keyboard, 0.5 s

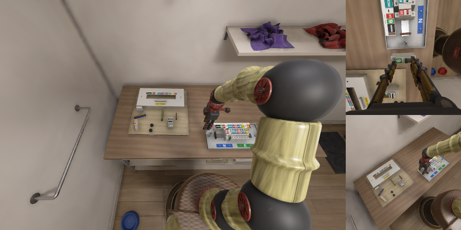R 219 766 427, -2 100 0, 0 0 -100, 44. Base. Camera 1759, 0 84 54, 100 0 0

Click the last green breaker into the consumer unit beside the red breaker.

> d102 f46 s15 x11
